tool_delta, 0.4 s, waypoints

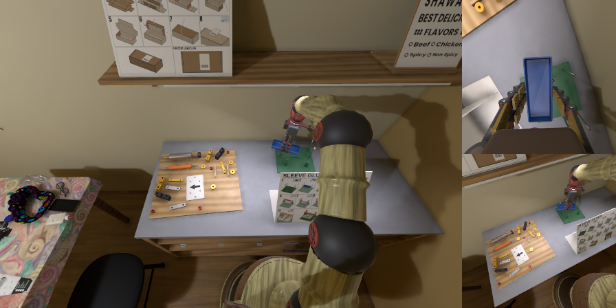R 318 751 647, 0 100 1, 37 0 93, 59. Base. Camera 932, 0 79 61, 100 0 0

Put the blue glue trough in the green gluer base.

R424603500499500464496 B500500500
